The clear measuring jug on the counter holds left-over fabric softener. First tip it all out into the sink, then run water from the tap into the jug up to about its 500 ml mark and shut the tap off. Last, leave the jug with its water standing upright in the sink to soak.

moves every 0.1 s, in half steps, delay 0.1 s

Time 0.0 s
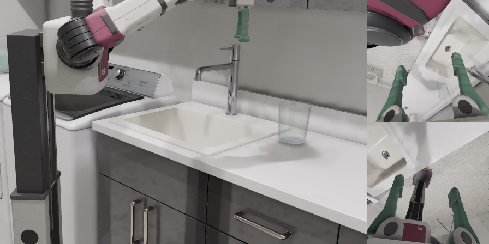C516 R548531601500600500501500400100e500495571 L465531664500600500499500600100e426489706

hold
R500504500 L500504500
R500518500e500518500 L500518500e500518500
R500534500e500536500 L500534500e498534499
R498546499e499542502 L500544500e502544501
R500552500e499544502 L500552500e504548505
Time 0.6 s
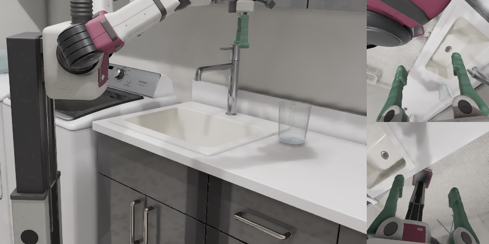C516 R548538601500600500501500400100e499501571 L465538664500600500499500600100e426496707

R500550500e502546501 L500550500e504548505
R498546499e500544500 L500546500e502544501
R496542498e500542500 L500542500e500542500
R496534498e498538499 L498532499e494536495
R498518499e501528498 L498516499e493522492
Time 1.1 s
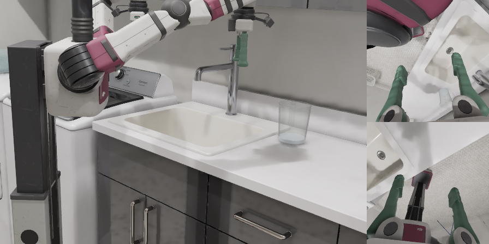C516 R549549601500600500501500400100e500511571 L466549664500600500499500600100e427506707

hold
hold
hold
hold
L516502490491490504500
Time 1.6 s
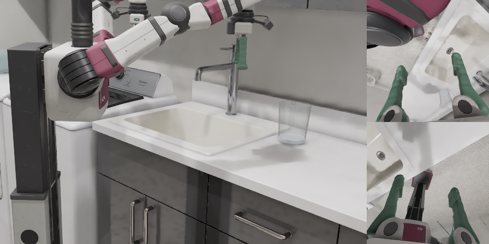C516 R548550601500600500501500400100e500515571 L465550664500600500499500600100e426509706

L535504480479480509495
R501500498 L555506473470470514500
L570508467465462515492
L578510464461458518500
L582508464459458517494
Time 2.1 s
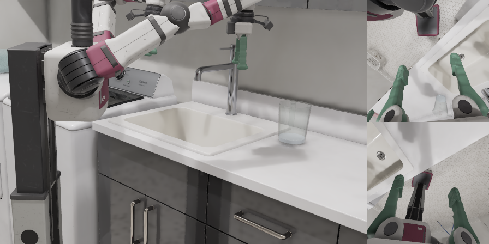C516 R549551601500600500501500400100e499514571 L481552656490595470468525591092e434504703

L586506466458456516500
L585506468458456516496
L584506474458456516500
L586504478459454517496
L587502485459454517500
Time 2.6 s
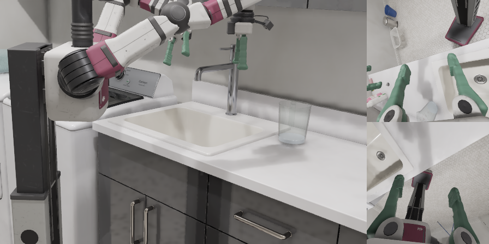C516 R548551601500600500501500400100e499514571 L504554649495574433430545555081e448503699

L587502489459454514497
L583500496458454512500
L579498505459452513496
L568502504461450514500
L555506502464450517497
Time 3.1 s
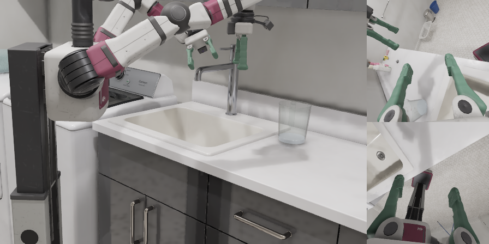C516 R549551601500600500501500400100e499514571 L526555648522545413411545501074e457506699

L547504513467448512500
L541500529473444504500
L532494546476444499500
L524492558480448494497
L516498551484456496500
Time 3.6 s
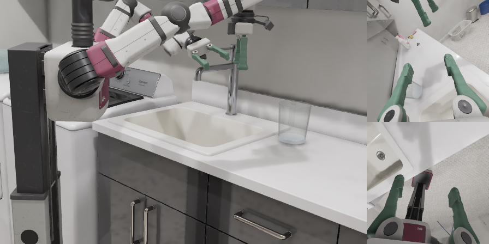C516 R548551600500600500501500400100e500514571 L537555658562524425423535447069e446518713

L511508535487466500500
L510516512489476503500
L509522491489482508497
L513524480489486508500
L517522477491486509497
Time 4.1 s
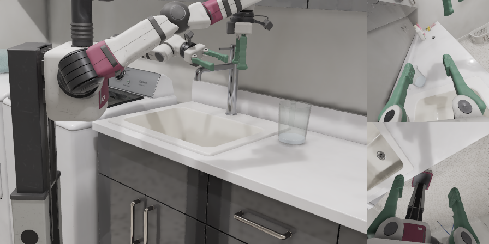C516 R548551601500600500501500400100e499514571 L540559660577518438436525428065e444561723

R500500500 L527522487492480511500
L539522503490470515496
L555526524486458518500
L570530543484450521497
L582536546483448527500
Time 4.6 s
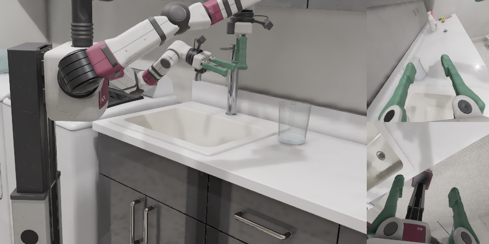C516 R548550601500600500501500400100e500515571 L552565664589524462459508409056e464595706

L588540539481448533500
L590540536481448535500
L587538537483448536500
R499500497 L582538537485448537500
L577536534488450536500
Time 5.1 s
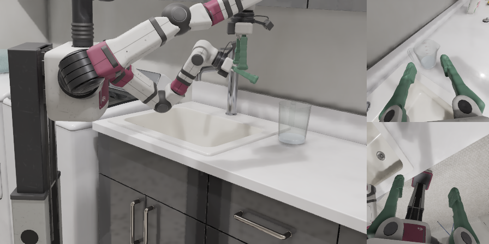C516 R549551601500600500501500400100e500515571 L577575674586550499507485401056e492596677

L570532530489452535500
L560530527490456531500
L542524522495464522500
L526516516497474514500
L511508510499486506500
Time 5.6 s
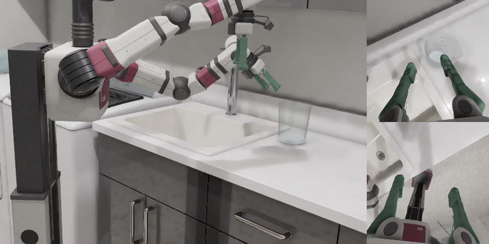C516 R549551601500600500501500400100e500515571 L591582679567571521545483412056e505580663

hold
hold
hold
hold
hold
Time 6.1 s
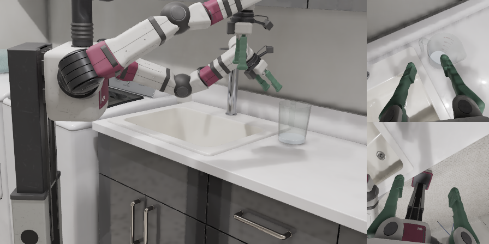C516 R548551601500600500501500400100e500515571 L591583680566571522547484413056e506579662

L517514502501496503500
L533532506502494505500
L537542506503494504500
L536548505502496501500
L529548504502498501500
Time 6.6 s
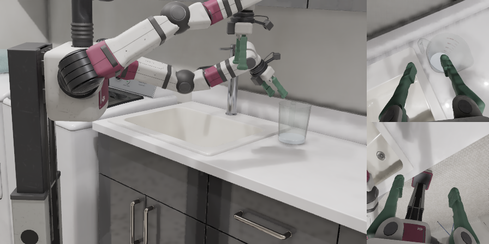C516 R549551601500600500501500400100e499514571 L599591681563573526551486415056e508574658

L523546503
L516540504
L512532504
L506520501
hold
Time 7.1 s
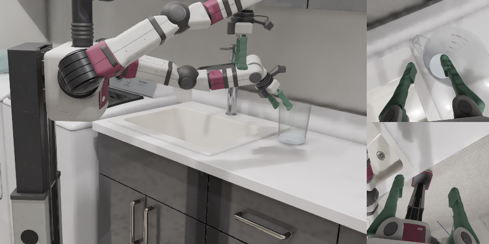C516 R548551601500600500501500400100e499514571 L603601682563573526551487415056e509570656

hold
L500500500500500500460
L500500500500500500460
L500498500500500500460
hold
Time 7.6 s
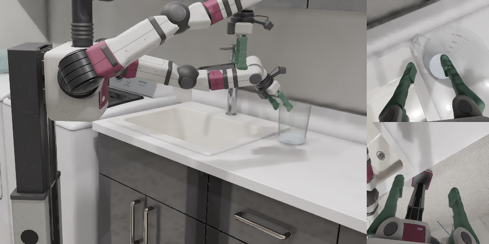C516 R548551601500600500501500400100e499514571 L603601682563573526551487415056e510570656

hold
L498500499500500500460
L498500499500500500460
L500500500500500500464
hold
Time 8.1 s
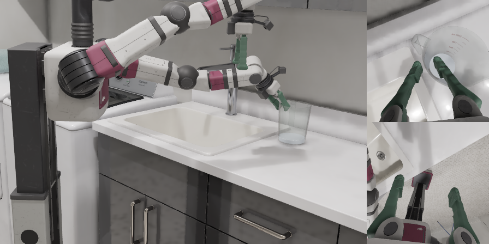C516 R548551601500600500501500400100e499514571 L603601682563573526551487415018e510570656

hold
hold
hold
L497496501
L495480502
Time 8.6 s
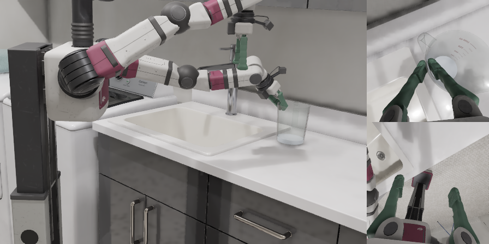C516 R549551601500600500501500400100e499514571 L603601682563573526551487415003e510570656

L492462503499500497500
L481450501499502497500
L470446502499504497500
L469456504
L473470504500502500500
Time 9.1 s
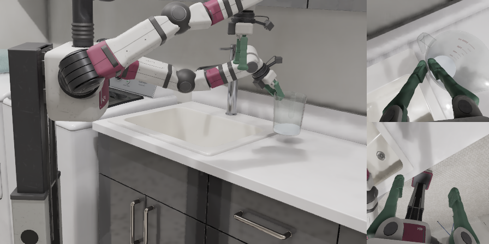C516 R549551601500600500501500400100e499514571 L598590683564573525549486414003e508575660

L484484501500502500500
hold
hold
L500498500
hold
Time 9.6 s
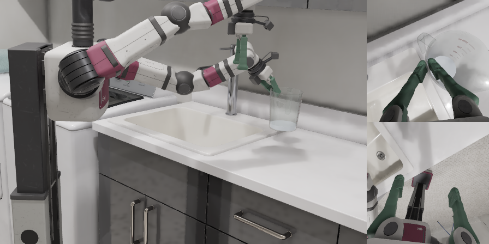C516 R549551601500600500501500400100e499514571 L596588683564573524548486414003e507576662

hold
hold
L498494499
L498496499498500499500
hold
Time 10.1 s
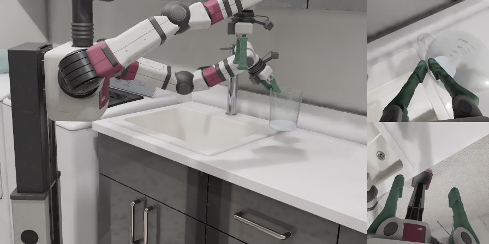C516 R549551601500600500501500400100e499514571 L596588683564573524548486414003e507576662

hold
hold
L476494508498500499500
L450490514496502498500
L426492520496504498500
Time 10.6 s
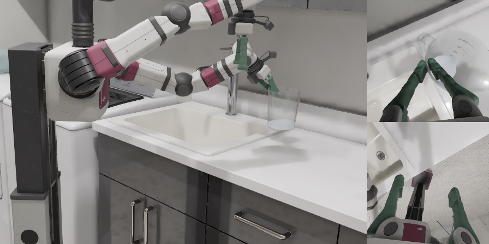C516 R549551600500600500501500400100e499514571 L593588684564573523548485414003e506578663

L409492522498504499500
L399496524497506501500
L398500523
L397504520500502500500
L399512519500502500500
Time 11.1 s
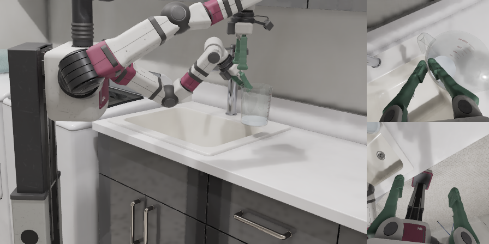C516 R549551601500600500501500400100e500515571 L564587691566572519544484412003e490595682

L400524518
L404536515
L408546517
L414552522504498502500
L420552532514502503500
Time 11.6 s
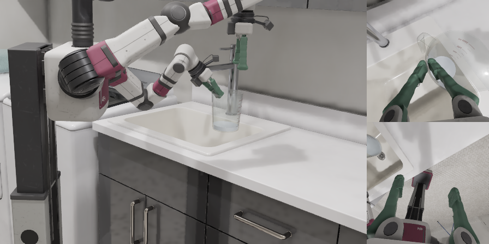C516 R548551601500600500501500400100e499514571 L539597696566572521544485411003e463602700

L428546541525506504500
L442532546531506505500
L455518546532506503500
L465508545534506504500
L470500543535504503500
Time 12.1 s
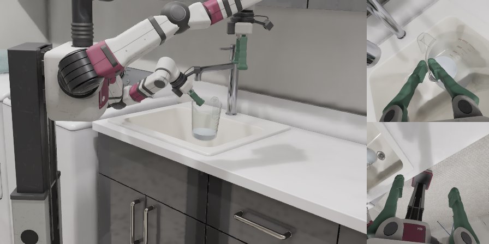C516 R548551601500600500501500400100e499514571 L525605707565567535539510409003e443603706

L473494542535502503500
L476492542535502503500
L477488540535502503500
L476484537534502500500
L478482534534500500500
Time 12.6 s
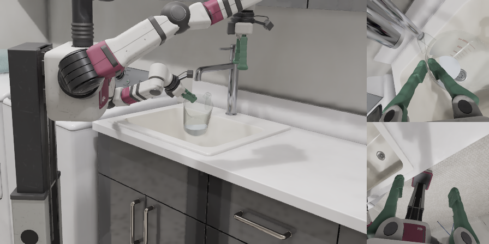C516 R549551601500600500501500400100e499514571 L517603720565552556536544417003e430602707

L478480534536500501500
L479478532536498501500
L481478531536498501500
L483476527536498501500
L482476526536496501500
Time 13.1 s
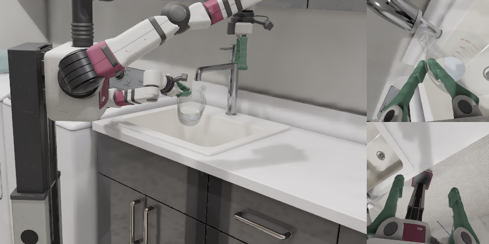C516 R549551601500600500501500400100e499514571 L512597729564531570535570437003e423602706

L483476523536496501500
L485474519538498502500
L486472518536498501500
L488470519537496499500
L489466517536496496500
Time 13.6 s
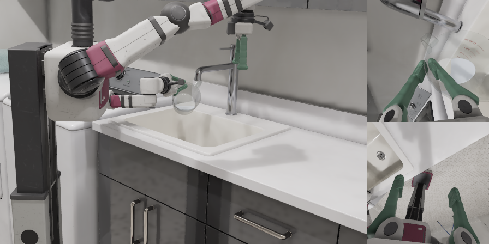C516 R548551601500600500501500400100e499514571 L508590735561506579536587466003e418601705

L491464513534498495500
L494464508536500496500
L493468505538500497500
L494472503538500497500
L496474500537500499500
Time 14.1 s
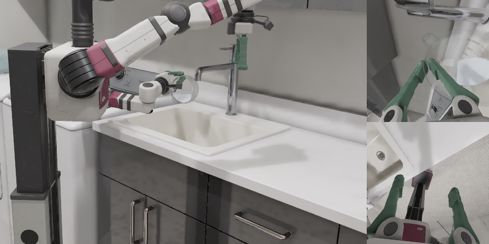C516 R548551601500600500501500400100e499514571 L506582738561477576538592497003e414596708

L496476500537500499500
L496478498537500499500
L495480497537500499500
L495482497535500498500
L496484495530502498500
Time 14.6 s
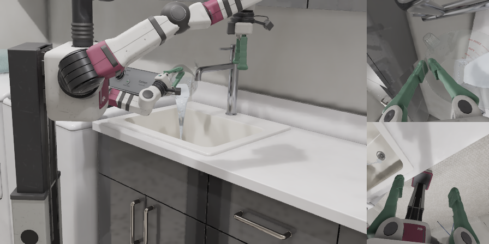C516 R548551601500600500501500400100e499514571 L505577737560453564539588528003e414592711

L496488495525502500500
hold
L498498499504500500500
hold
hold
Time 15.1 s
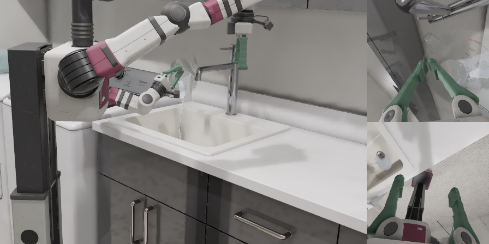C516 R548551601500600500501500400100e499514571 L504575737561446558539584538003e414590712

L501498498
hold
hold
hold
hold
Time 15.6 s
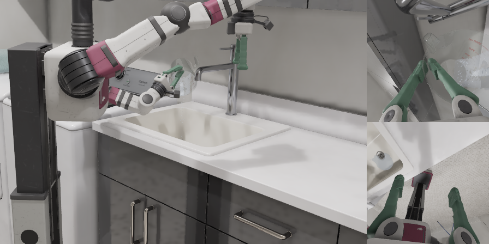C516 R548551601500600500501500400100e499514571 L505575737561446558539584538003e414590712

hold
hold
hold
hold
hold
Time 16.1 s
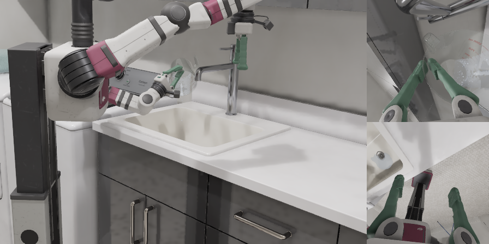C516 R548551601500600500501500400100e499514571 L505575737561446558539584538003e414590712

hold
hold
hold
hold
hold
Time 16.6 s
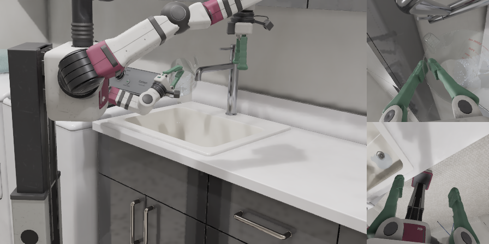C516 R548551601500600500501500400100e499514571 L505575737561446558539584538003e414590712

hold
hold
hold
hold
hold
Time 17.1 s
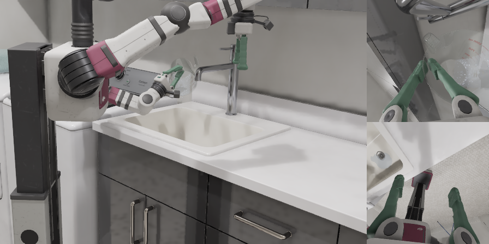C516 R548551601500600500501500400100e499514571 L505575737561446558539584538003e414590712

hold
hold
hold
hold
hold
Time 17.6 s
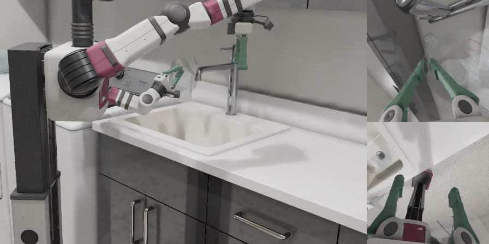C516 R548551601500600500501500400100e499514571 L505575737561446558539584538003e414590712

hold
hold
hold
hold
hold
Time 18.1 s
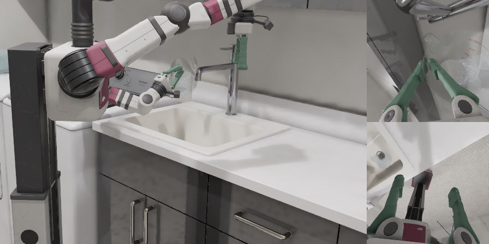C516 R548551601500600500501500400100e499514571 L505575737561446558539584538003e414590712

hold
hold
hold
hold
hold
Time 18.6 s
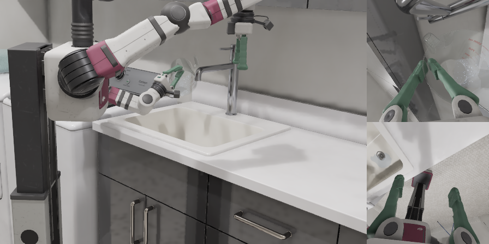C516 R548551601500600500501500400100e499514571 L505575737561446558539584538003e414590712

hold
hold
hold
hold
hold
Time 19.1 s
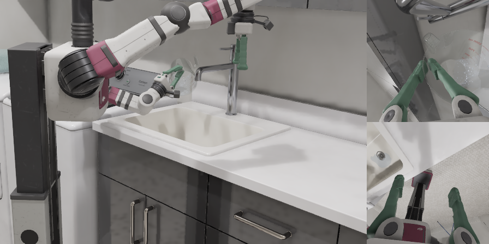C516 R548551601500600500501500400100e499514571 L505575737561446558539584538003e414590712

hold
hold
hold
hold
hold
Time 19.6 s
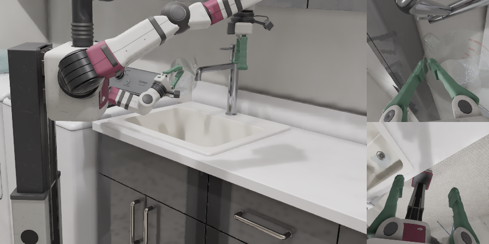C516 R548551601500600500501500400100e499514571 L505575737561446558539584538003e414590712

hold
hold
hold
hold
hold
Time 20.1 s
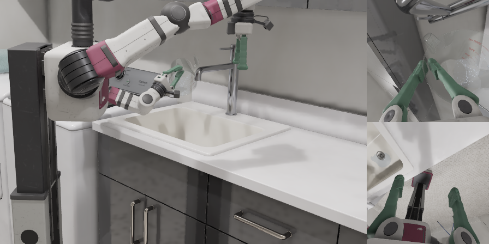C516 R548551601500600500501500400100e499514571 L505575737561446558539584538003e414590712

hold
hold
hold
hold
hold
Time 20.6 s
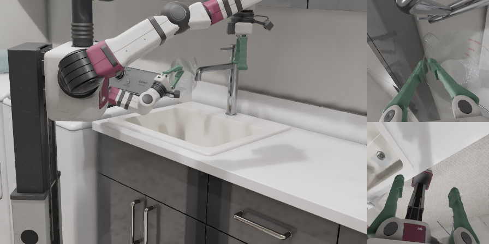C516 R548551601500600500501500400100e499514571 L505575737561446558539584538003e414590712

hold
hold
L501504503488500501500
L504512505472500501500
L505518503461502502500
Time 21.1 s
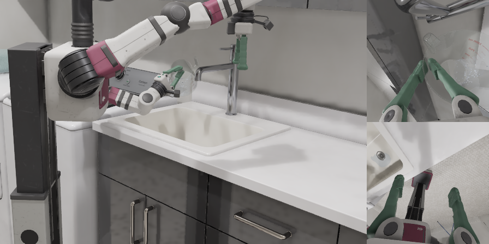C516 R548551601500600500501500400100e499514571 L505576738561450561538587532003e414590711

L506524501454504501500
L507532499452504502500
L505540498449504503500
L507552495446506503500
L508560489445506505500
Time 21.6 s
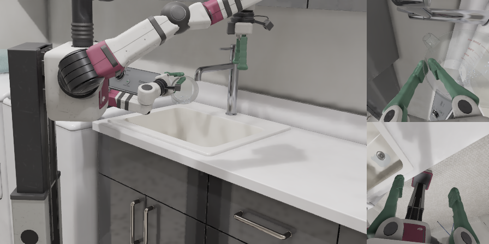C516 R548551601500600500501500400100e499514571 L507587738565489575537591482003e413595708

L507564486445506505500
L507566483446506503500
L507564483446506503500
L508560481444504502500
L508560481444502500500
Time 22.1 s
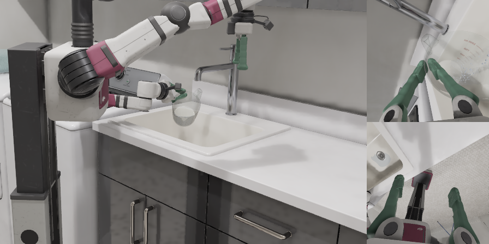C516 R548551601500600500501500400100e499514571 L509604734568525569533573440003e413598706

L509562482445502501500
L512562481444502502500
L514562482444502502500
L515560485444502502500
L516558486444500502500
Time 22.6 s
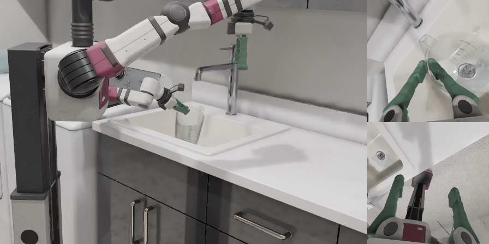C516 R549551601500600500501500400100e499514571 L513623729569559542531528409002e414590712

L515560490444502504500
L514564496448504504500
L507570508460508504500
L501576519474512502500
L496576520488512501500
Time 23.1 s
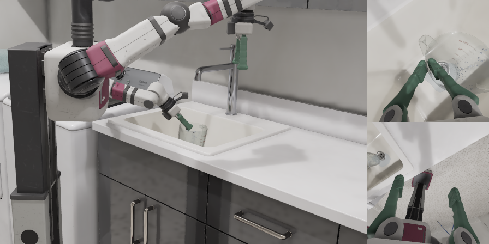C516 R549551601500600500501500400100e499514571 L516642730568573509525488404002e419590713

L492570516496508500500
L493556510500504500500
L495544506
L496536503
L500526500
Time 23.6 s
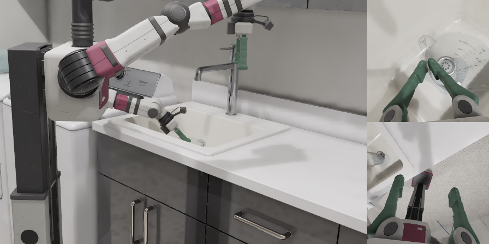C516 R548551601500600500501500400100e499514571 L515658732569572506522487403002e422600707

L500512500
L497506501499500502500
hold
hold
hold
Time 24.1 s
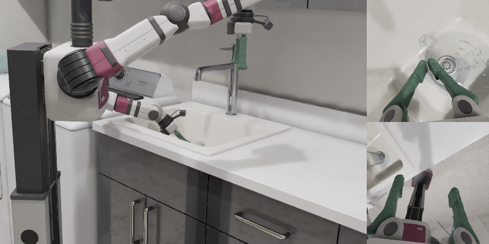C516 R548551601500600500501500400100e499514571 L515659733569572506521487403002e422601707

hold
hold
hold
hold
hold
